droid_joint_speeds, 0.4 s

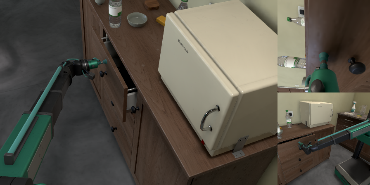R joints 16 70 155 155 -99 -66 -2, 795 -399 736, 16 -99 0, -40 -6 -91, 40. Torso joints 502. Camera -373 -189 1794, 65 -21 -73, -24 -97 7

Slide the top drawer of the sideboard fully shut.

[0.13, 0.02, 0.024, 0.024, -0.04, 0.12, 0.00, 0.00, 0.000]
